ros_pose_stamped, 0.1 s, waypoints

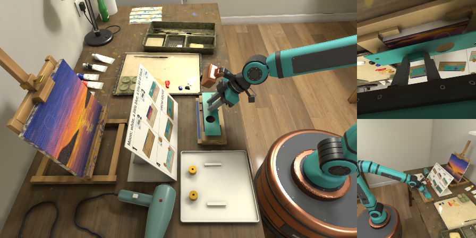R 583 -225 71, 62 -13 -78, 22 98 0, 29. Base. Camera 811 361 763, -10 -62 -78, -98 21 -4
pose: {position: {x: 0.5826, y: -0.2247, z: 0.0713}, orientation: {x: 0.103, y: 0.937, z: -0.034, w: 0.333}}
gripper: {position: 0.0289}
base: {forward: 0.0000, left: 0.0000, turn_left: 0.000}

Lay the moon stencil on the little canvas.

pose: {position: {x: 0.5830, y: -0.2257, z: 0.0660}, orientation: {x: 0.105, y: 0.938, z: -0.036, w: 0.328}}
gripper: {position: 0.0179}
base: {forward: 0.0009, left: -0.0007, turn_left: 0.000}
